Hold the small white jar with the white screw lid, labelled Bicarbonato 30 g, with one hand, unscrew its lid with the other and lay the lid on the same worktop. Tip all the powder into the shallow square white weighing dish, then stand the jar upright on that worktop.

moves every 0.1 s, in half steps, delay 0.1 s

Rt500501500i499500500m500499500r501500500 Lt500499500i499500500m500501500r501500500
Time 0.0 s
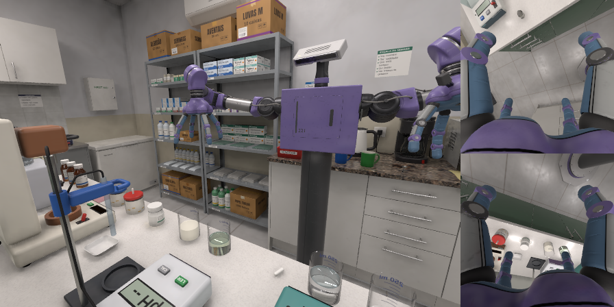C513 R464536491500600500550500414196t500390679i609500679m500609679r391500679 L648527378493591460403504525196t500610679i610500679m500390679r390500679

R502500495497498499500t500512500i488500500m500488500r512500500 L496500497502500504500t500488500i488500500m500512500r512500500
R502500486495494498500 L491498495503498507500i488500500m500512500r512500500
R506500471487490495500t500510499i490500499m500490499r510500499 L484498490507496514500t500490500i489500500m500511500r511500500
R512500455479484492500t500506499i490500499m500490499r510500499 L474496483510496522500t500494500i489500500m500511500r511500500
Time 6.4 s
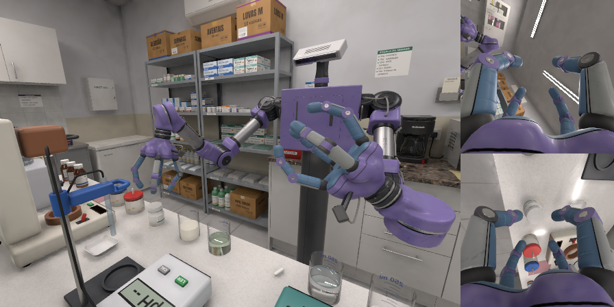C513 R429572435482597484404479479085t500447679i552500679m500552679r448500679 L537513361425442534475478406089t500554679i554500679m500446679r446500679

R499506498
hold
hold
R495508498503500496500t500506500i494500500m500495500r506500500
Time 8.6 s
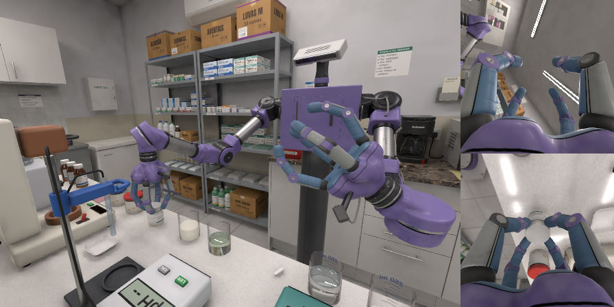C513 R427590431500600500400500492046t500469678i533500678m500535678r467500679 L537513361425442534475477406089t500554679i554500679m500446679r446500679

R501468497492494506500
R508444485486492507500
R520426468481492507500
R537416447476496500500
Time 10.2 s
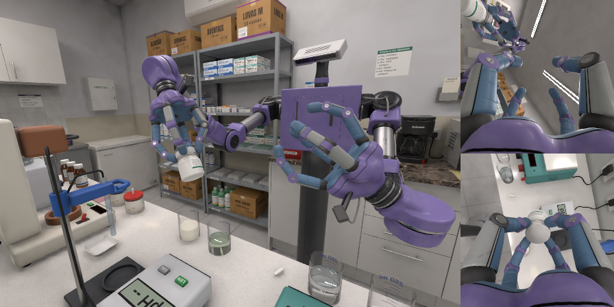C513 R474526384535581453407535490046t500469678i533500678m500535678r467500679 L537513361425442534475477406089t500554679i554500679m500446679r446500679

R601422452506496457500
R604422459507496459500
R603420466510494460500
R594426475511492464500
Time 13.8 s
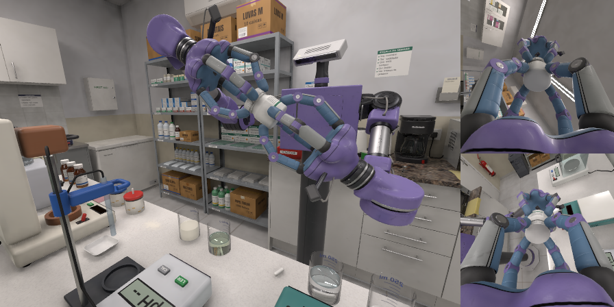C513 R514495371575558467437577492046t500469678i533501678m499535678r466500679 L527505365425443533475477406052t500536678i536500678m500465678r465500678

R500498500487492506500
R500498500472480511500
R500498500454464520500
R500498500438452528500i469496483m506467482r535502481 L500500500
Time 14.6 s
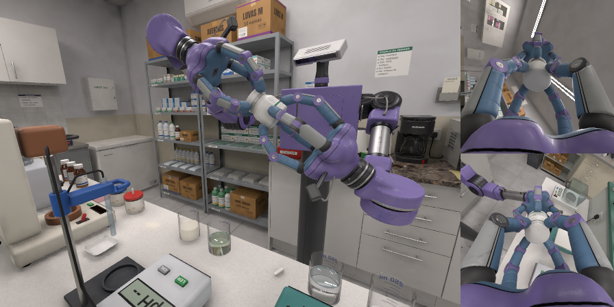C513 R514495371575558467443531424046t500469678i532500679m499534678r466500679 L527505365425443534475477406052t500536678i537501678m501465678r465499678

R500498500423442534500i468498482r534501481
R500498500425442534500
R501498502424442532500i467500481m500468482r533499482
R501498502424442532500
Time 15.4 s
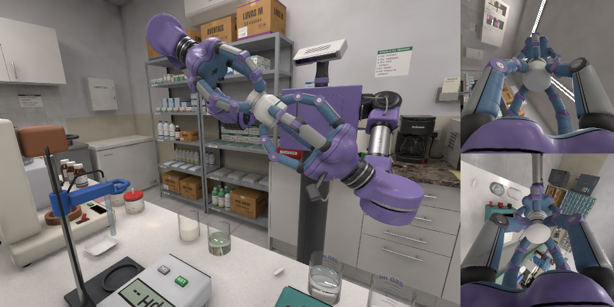C513 R514495371575558467529428437046t500469678i533499679m501534678r467501678 L527505365426442534475477406052t500536678i536500678m501465678r465500678

R500498500426444531500
R500498500427444533500i467501481m500468482
R498498501429444532500
R498498501428444530500
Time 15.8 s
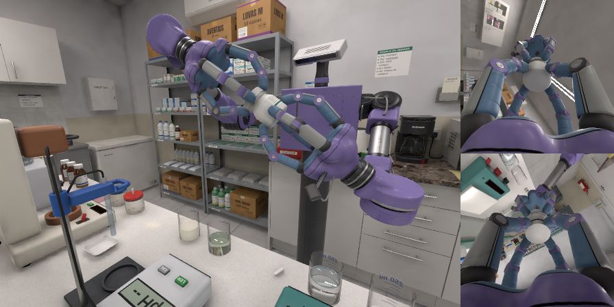C513 R514495371574558467561421499046t500469678i533499679m501534678r467501678 L527505365426442534475477406052t500536678i536500678m500465678r465500678

R498498501428444530500
R500500500428446530500
R500498500428446530500
R498498501429444532500
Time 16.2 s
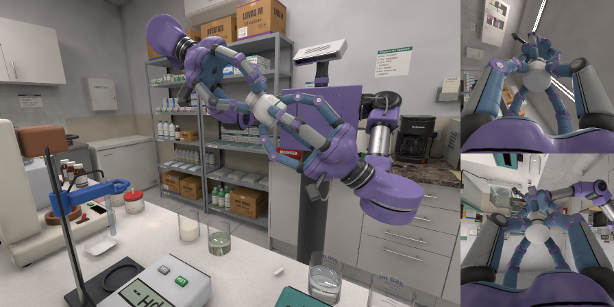C513 R514495371574558466564452560046t500469678i533500679m500534678r467501678 L527505365426442534475477406052t500536678i536500678m500465678r465500678

R498498501431444531500
R498498501430446529500
R497498499428446530500t500522489r533499482
R497498499429444532500
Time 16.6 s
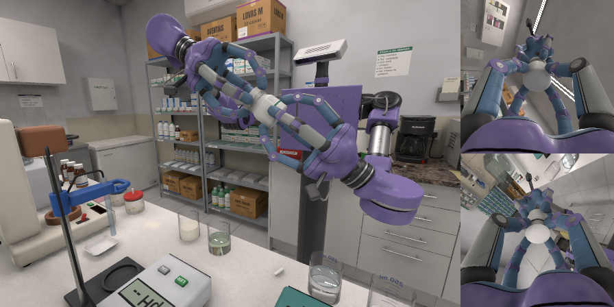C513 R514495371574558466538506592046t500469678i533500679m500534678r467501679 L527505366426442534475477406052t500536678i536500678m500464678r465500678

R498498501427442533500
R496496502426442531500
R495498503426444531500
R496498502429446532500
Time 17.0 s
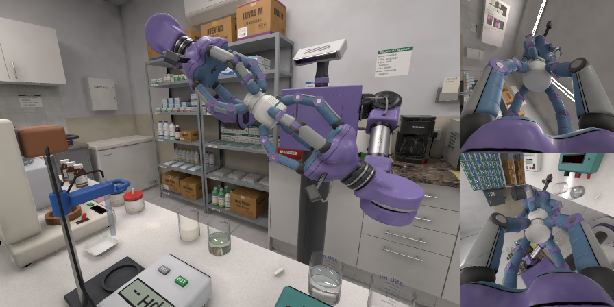C513 R513494371575557467492558581046t500469678i533500679m500534678r467500678 L527506365425443534475477406052t500536678i536500678m500464678r465500678

R498498501441456526500
R498498501459468520500
R498500501478482510500
hold
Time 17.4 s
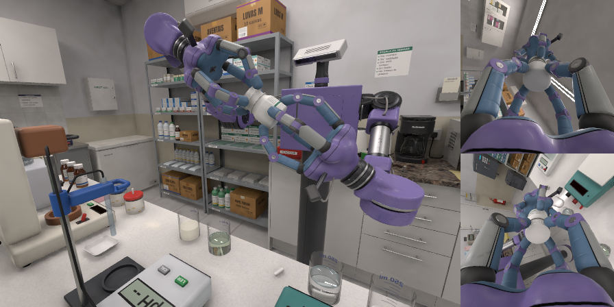C513 R512494372574558466460579547046t500469678i533500679m500534678r467500678 L527506365425443534475477406052t500536678i536500678m500464678r465500678

hold
hold
hold
hold
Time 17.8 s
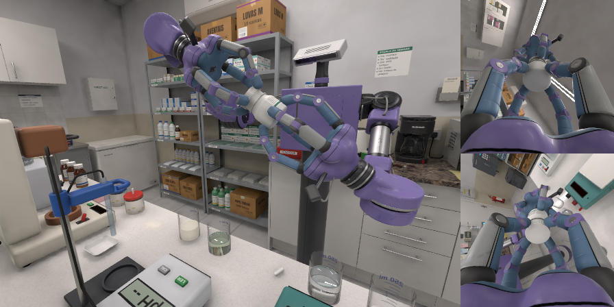C513 R512494372575557467460579546046t500469678i533500679m500534678r467500678 L527505365425443534475477406052t500536678i536500678m500464678r465500678

Ri467502482m500467482r533498483
hold
hold
R490496503502502499500
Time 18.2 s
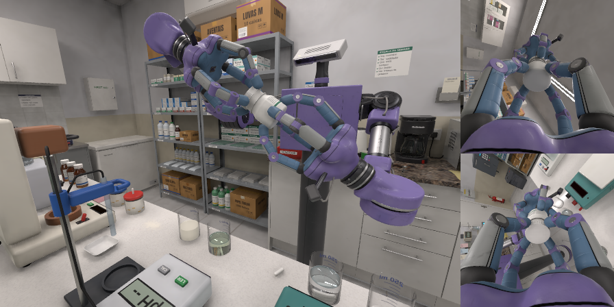C513 R512494372575557467460579546046t500469678i533500679m500534678r466500679 L527505365425443534475477406052t500536678i536500678m500464678r465500678

R477494507506508499500
R456498510516520497500
R443508512529534495500
R430524511542550491500
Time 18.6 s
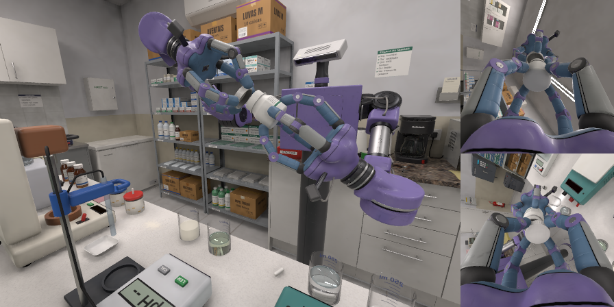C513 R506494373572559464466575556046t500469678i533500679m500534678r466500679 L527505365425443534475477406052t500536678i536500678m500464678r465500678

R423538510551564487500
R417548513554572483500i467500482r534500482
R418550515554576483500
R420550518551580482500
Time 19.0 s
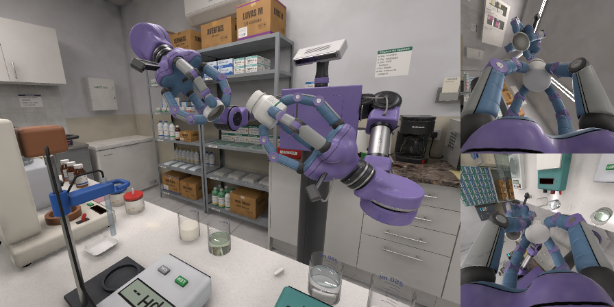C513 R489502375560567456508549587046t500469678i533500679m500534678r466500679 L527505365425443534475477406052t500536678i536500678m500464678r465500678

R421548520549582481500
R418548524545584478500
R417544526541584478500
R419544530536586478500
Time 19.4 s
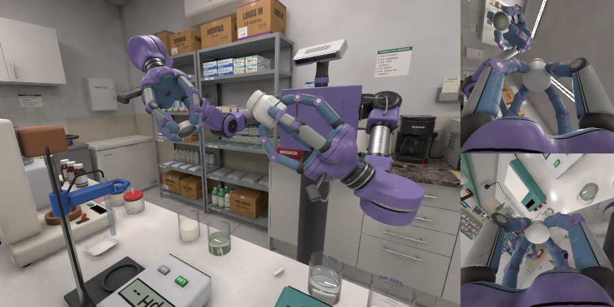C513 R471513380542576450564514575046t500469678i533500679m500534678r466500679 L527505365425443534475477406052t500536678i536500678m500464678r465500678

R421542533534588479500
R420538536530588479500
R420536541525590479500
R421536544521592479500
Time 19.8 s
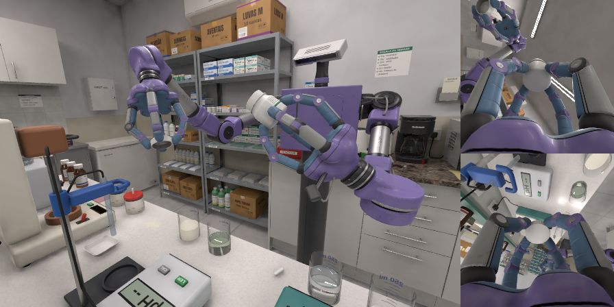C513 R456520386524582448595491529046t500469678i533500679m500534678r466500679 L527505365425443534475477406052t500536678i536500678m500464678r465500678

R422532546516592479500
R424528550513592481500
R425528551508594480500
R434534547507592481500
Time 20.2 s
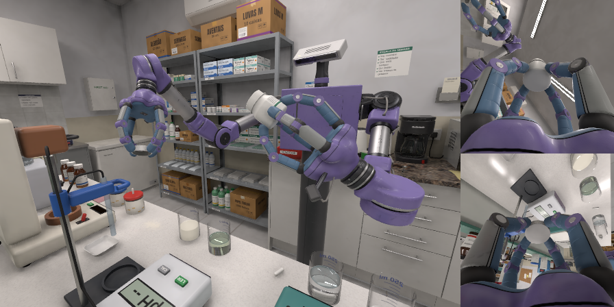C513 R436528397500587451585474454046t500469678i533500679m500534678r466500679 L527505365425443534475477406052t500536678i536500678m500464678r465500678

R442548541506588480500
R459572526508580476500
R474594515511574472500
R490618507515568471500
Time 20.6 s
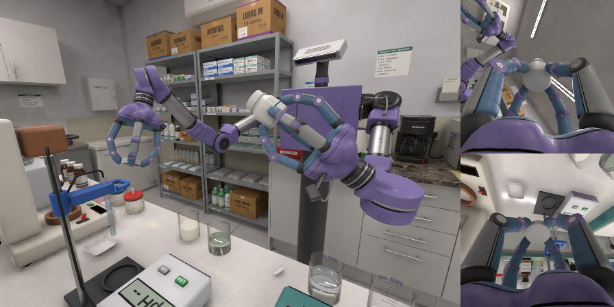C513 R425541405486591460537468413046t500469678i533500679m500534678r466500679 L527505365425443534475477406052t500536678i536500678m500464678r465500678

R502630504517564472500
R512636506518564473500
R515634508520564477500
R517634512522562481500
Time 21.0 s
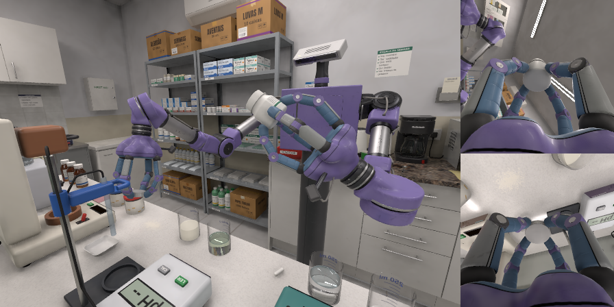C513 R425568407491597478485477404046t500469678i533500679m500534678r466500679 L527505365425443534475477406052t500536678i536500678m500464678r465500678

R518630514521558483500
R517620512518548487500
R511602510515538490500
R505572506512526492500
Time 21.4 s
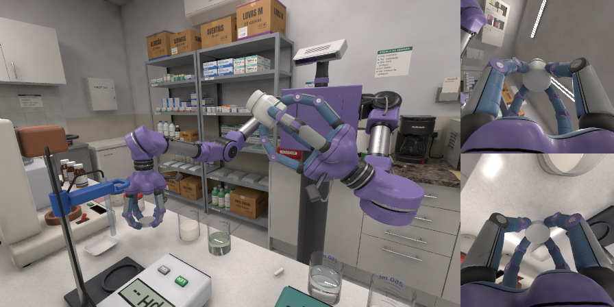C513 R429595410497600495447495415046t500469678i533500679m500534678r466500679 L527505365425443534475477406052t500536678i536500678m500464678r465500678

R504546503506516495500
R500526500502508499500
R500518500500504500500
R500510500
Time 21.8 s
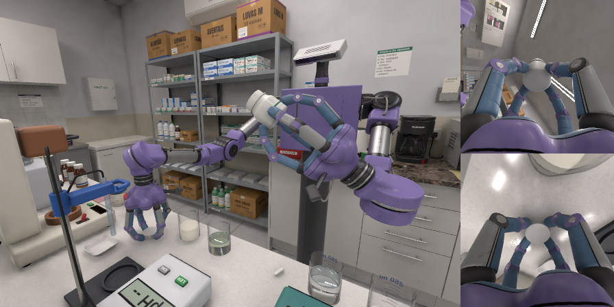C513 R430604411500600500438500421046t500469678i533500679m500534678r467500679 L527505365425443534475477406052t500536678i536500678m500464678r465500678

R501510502
R501510502500500500500i467502481r533499482
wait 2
Rt500511495i482501492m500483492r518499492
Rt500499500i499500500m500499500r501500500
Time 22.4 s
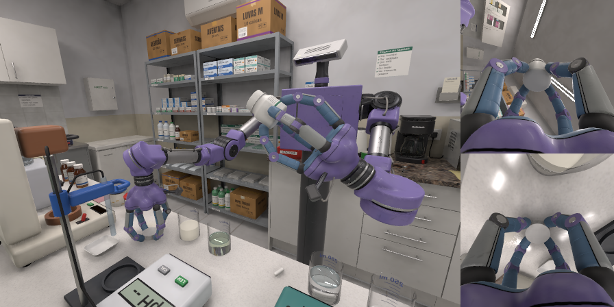C513 R430605411500600500438500422047t500469679i533500679m500535678r466500679 L527505365425443534475477406052t500536678i536500678m500464678r465500678

R501508502t500498500i502500500m500502500r498500500
R501508502t500496500i504500500m500504500r496500500
R501506502t500489500i510500500m500510500r490500500
R501502502t500480500i525500500m500524500r476500500
R498490501498496501500t500461499i539500499m500537499r460500499
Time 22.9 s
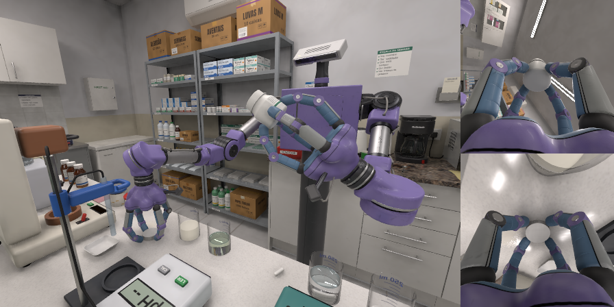C513 R430605411500600500438500422062t500461678i539500678m500542678r460500678 L527505365425443534475477406052t500536678i536500678m500464678r465500678

R498472501495492504500t500467498i538500497m500536498r462500497
R491442500486490509500t500486500i516500499m500514500r484500499
R486420502479490512500t500502501i499500501m500497501r502500501
R483408506469496515500i492500502r508500502
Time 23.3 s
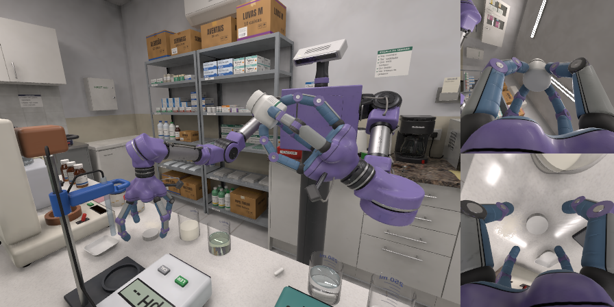C513 R428596411496600493442492419129t500427678i576500677m500576678r424500677 L527505365425443534475477406052t500536678i536500678m500464678r465500678

R485402510462500514500m500494500r507500501
R495398513458502514500t500501500m500497500
R511394515455502513500t500501500
R533394513454500511500
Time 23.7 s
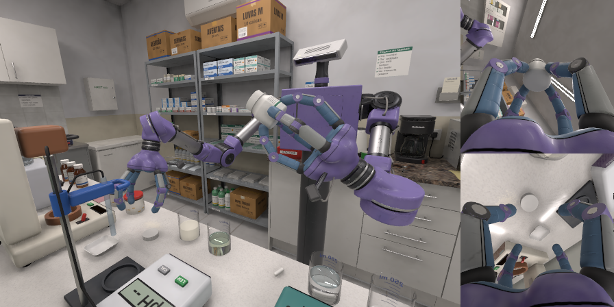C513 R426575412484593466445464425117t500432679i568500679m500568679r432500679 L527505365425443534475477406052t500536678i536500678m500464678r465500678

R558396514457494507500
R579410509461490501500
R597436494466488490500
R608464475469486477500
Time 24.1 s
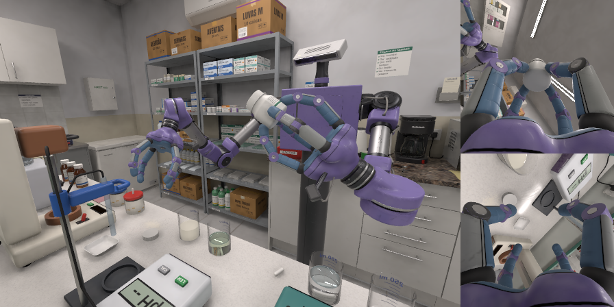C513 R439554413482578440449441438116t500432679i568500679m500568679r432500679 L527505365425443534475477406052t500536678i536500678m500464678r465500678

R613488457473486462500
R614500446474486450500
R614502441477486442500
R616494442478488435500
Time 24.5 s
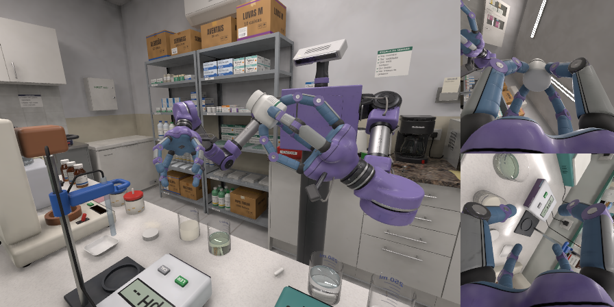C513 R464552404508566426438445444116t500432679i568500679m500568679r432500679 L527505365425443534475477406052t500536678i536500678m500464678r465500678

R618484446478488431500
R616474451480488425500
R613462457480486421500
R606452463483486417500
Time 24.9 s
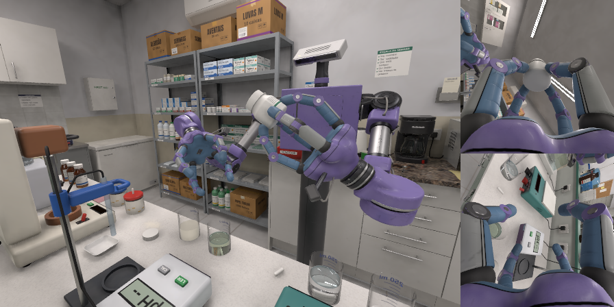C513 R490546393542542420421473445116t500432679i568500679m500568679r432500679 L527505365425442534475477406052t500536678i536500678m500464678r465500678

R595444468485486414500
R583434474488486410500
R565430482491484407500
R547430487493484406500
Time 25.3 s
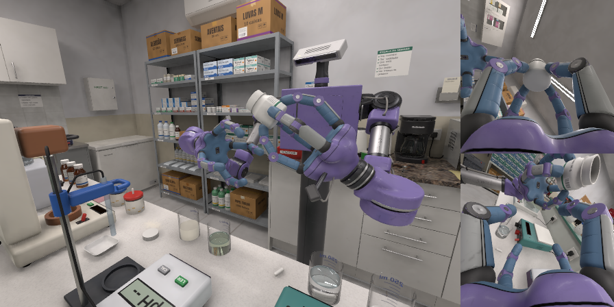C513 R510532387563500423424517438116t500432679i568500679m500568679r432500679 L527505365425442534475477406052t500536678i536500678m500464678r465500678

R528432489495482405500
R513438489496480404500
R495446489499480405500
R484454485501480409500
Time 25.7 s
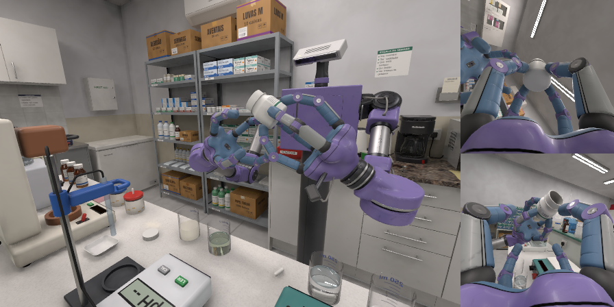C513 R515517385558456432459557429116t500432679i568500679m500568679r432500679 L527505365425442534475477406052t500536678i536500678m500464678r465500678

R483458477501480420500
R486458467500484436500
R498452459499488456500
R509454458500494473500
